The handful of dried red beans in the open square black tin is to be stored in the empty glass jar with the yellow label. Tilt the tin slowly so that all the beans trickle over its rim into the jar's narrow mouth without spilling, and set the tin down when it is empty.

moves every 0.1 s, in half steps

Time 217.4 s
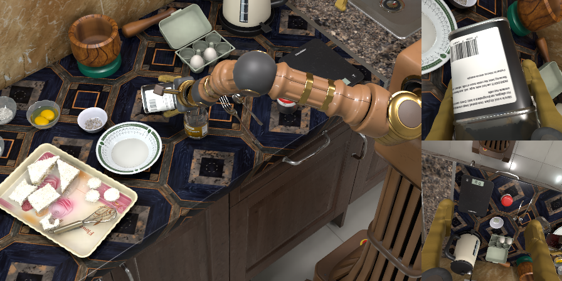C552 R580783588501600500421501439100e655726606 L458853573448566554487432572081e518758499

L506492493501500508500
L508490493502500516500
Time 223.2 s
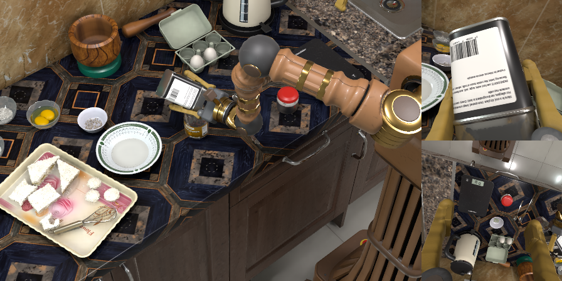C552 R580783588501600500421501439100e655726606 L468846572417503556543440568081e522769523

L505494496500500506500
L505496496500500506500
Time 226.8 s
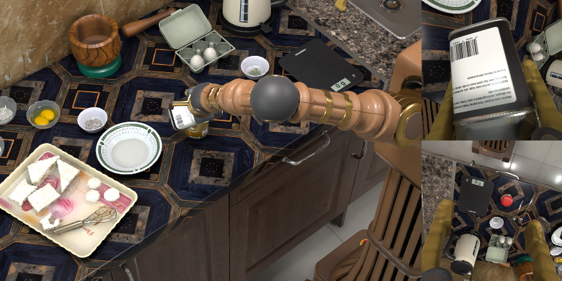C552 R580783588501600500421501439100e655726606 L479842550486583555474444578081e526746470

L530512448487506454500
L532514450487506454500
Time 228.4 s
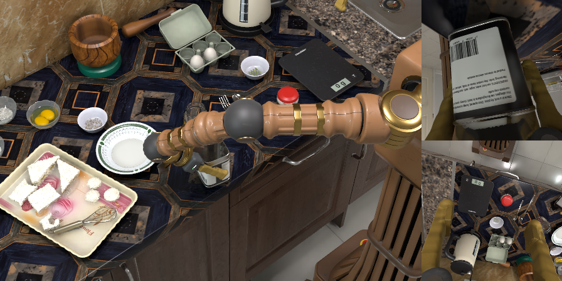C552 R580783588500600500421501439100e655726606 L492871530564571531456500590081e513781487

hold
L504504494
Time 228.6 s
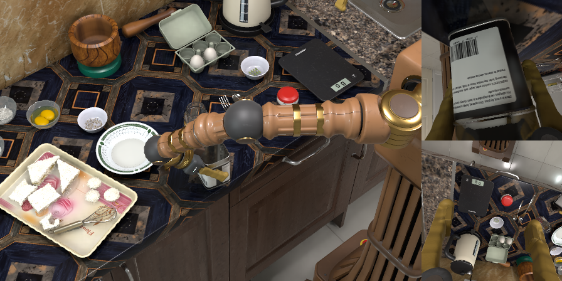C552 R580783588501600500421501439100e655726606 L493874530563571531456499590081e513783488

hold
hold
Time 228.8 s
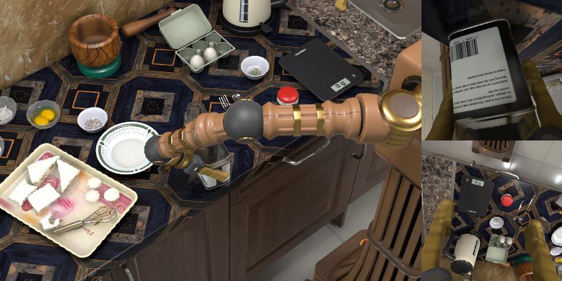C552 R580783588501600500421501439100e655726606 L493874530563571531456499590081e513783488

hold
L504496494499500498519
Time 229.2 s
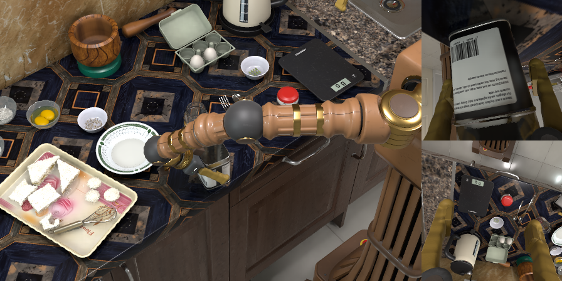C552 R580783588501600500421501439100e655726606 L492874530564571531456500590100e513784489

hold
L500488494
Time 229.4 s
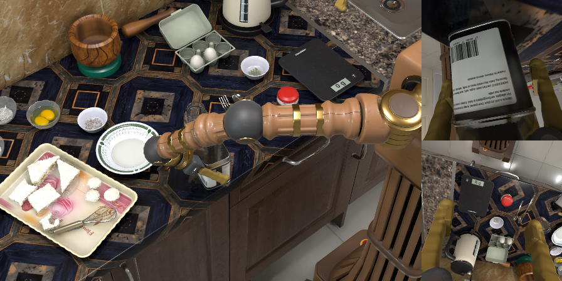C552 R580783588501600500421501439100e655726606 L492874530564570531456500590100e513784489

L489474487
L473456478
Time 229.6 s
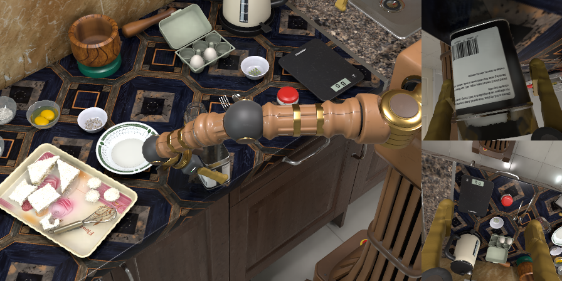C552 R580783588501600500421501439100e655726606 L491873530564570531456500590100e513784489

L457434471
L447418466
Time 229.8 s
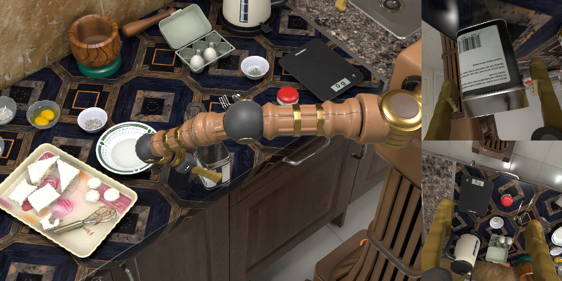C552 R580783588501600500421501439100e655726606 L487868527564571531456500590100e513783488

L444404465
L451404467
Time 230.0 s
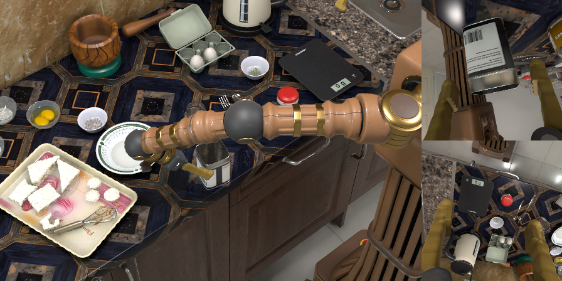C552 R580783588501600500421501439100e655726606 L481860525564571531456500590100e513783488

L466410472
L479418478499502498500
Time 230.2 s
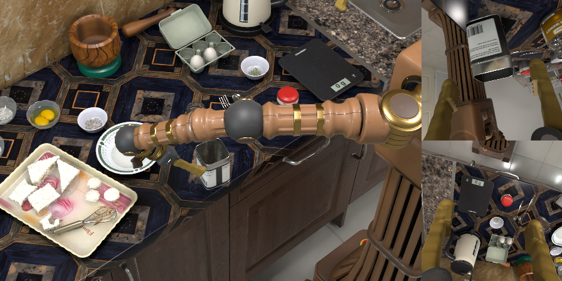C552 R580783588501600500421501439100e655726606 L477853523564571531456500590100e513783488

L491426482
L499432485
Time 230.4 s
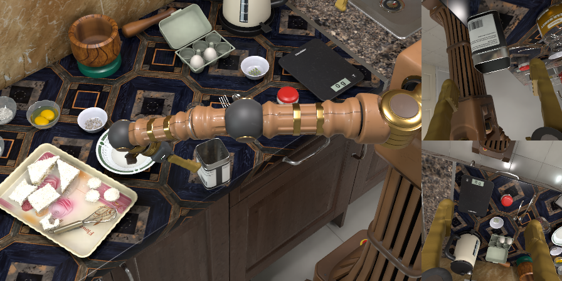C552 R580783588501600500421501439100e655726606 L475848521564570531457500590100e513784489

L508446488
hold
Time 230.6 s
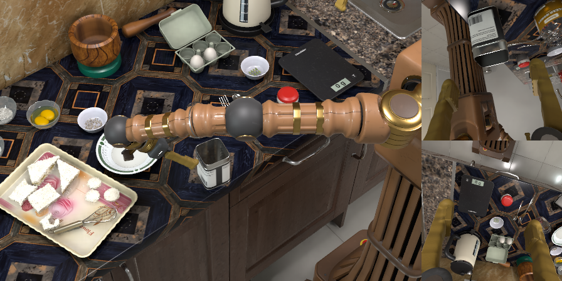C552 R580783588501600500421501439100e655726606 L474844521564570530457500590100e513783490

hold
hold
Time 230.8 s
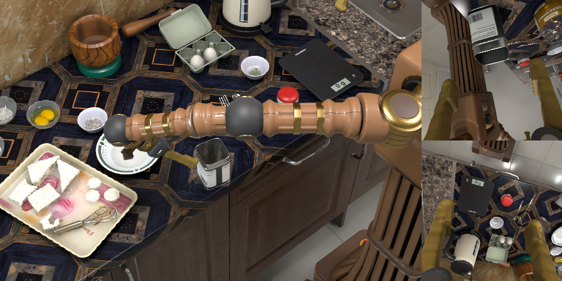C552 R580783588501600500421501439100e655726606 L474843521565570530457500590100e513782490

hold
hold
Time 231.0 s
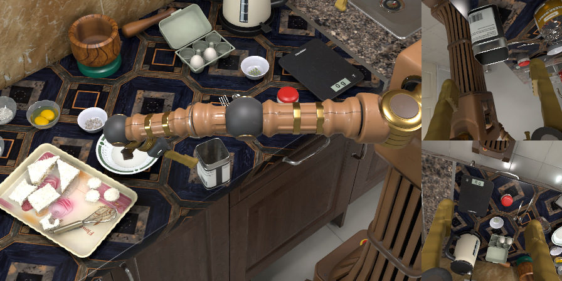C552 R580783588501600500421501439100e655726606 L474843521565570530457500590100e513782490

hold
hold
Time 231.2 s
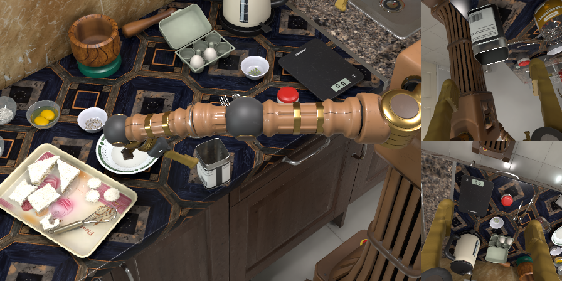C552 R580783588501600500421501439100e655726606 L474843521565570530457500590100e513783490

hold
hold
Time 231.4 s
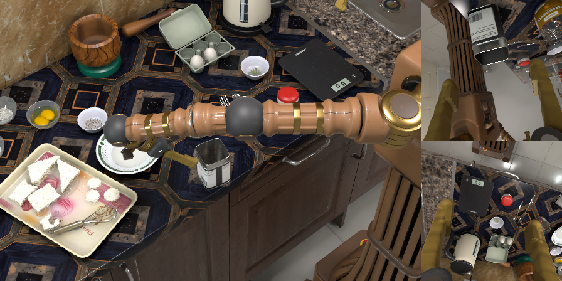C552 R580783588501600500421501439100e655726606 L474843521565570530457500590100e513783490

hold
hold
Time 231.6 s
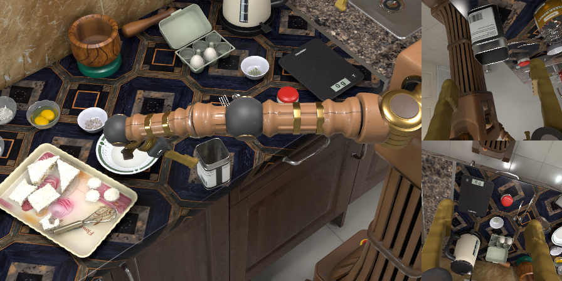C552 R580783588501600500421501439100e655726606 L474843521565570530457500590100e513783490

hold
hold
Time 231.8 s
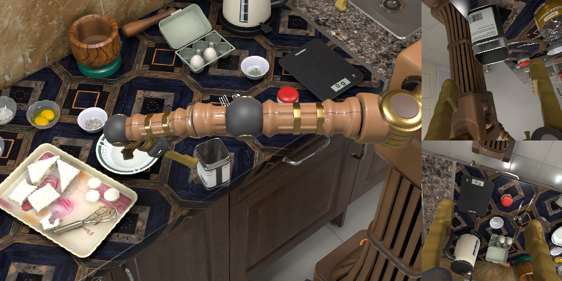C552 R580783588501600500421501439100e655726606 L474843521565570530457500590100e513783490

hold
hold
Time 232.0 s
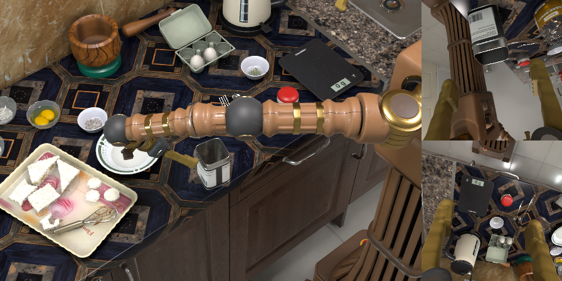C552 R580783588501600500421501439100e655726606 L474843521565570530457500590100e513783490

hold
hold
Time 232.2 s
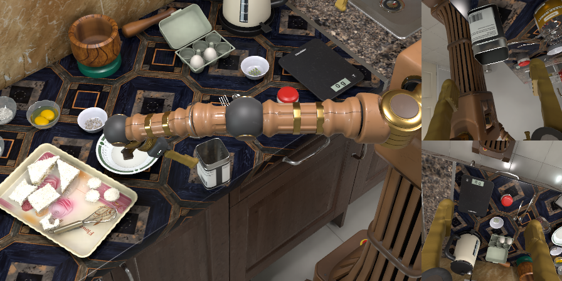C552 R580783588501600500421501439100e655726606 L474843521565570530457500590100e513783490

done
